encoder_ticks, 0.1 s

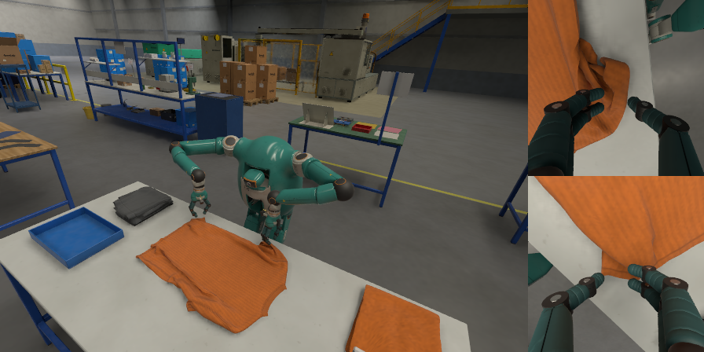R joints 69 73 -68 131 77 -82 106, 344 -230 64, 2 -1 -100, 84 -54 2, 32, tips 0 -25 145, 12 24 147, -12 24 147. L joints 87 76 -90 138 77 -71 67, 313 218 71, 3 1 -100, -96 28 -3, 32, tips 0 25 146, 12 -24 147, -12 -24 147. Torso joints 470. Base. Camera 1189 656 909, -78 -44 -45, -52 86 5
2829,2883,1277,3539,2922,1120,3259,32,0,-25,145,12,24,147,-12,24,147,3039,2915,1024,3622,2921,1242,2806,32,0,25,146,12,-24,147,-12,-24,147,470,0,0,2048

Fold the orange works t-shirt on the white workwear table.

2810,2888,1283,3535,2920,1133,3327,32,0,-25,145,12,24,146,-12,24,147,3031,2913,1027,3623,2921,1244,2853,32,0,26,146,12,-25,147,-12,-24,147,470,0,0,2048
